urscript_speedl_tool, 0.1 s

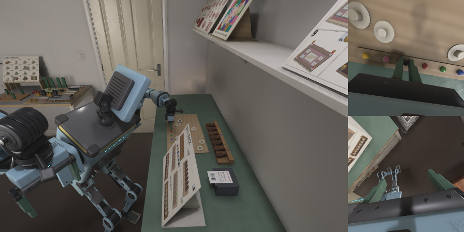R -318 408 292, 0 100 0, -47 0 -88, 110. L -27 765 1130, 0 100 2, 1 2 -100, 14. Base. Camera 793, 0 51 86, 100 0 0

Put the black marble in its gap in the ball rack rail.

speedl(in_tool([0.000, 0.000, 0.000, 0.00, 0.00, 0.00]), a=5) # right
rq_move(0) # right
speedl(in_tool([0.000, 0.001, -0.032, 0.00, 0.00, 0.00]), a=5) # left
rq_move(255) # left
set_base([0.000, 0.000, 0.00])
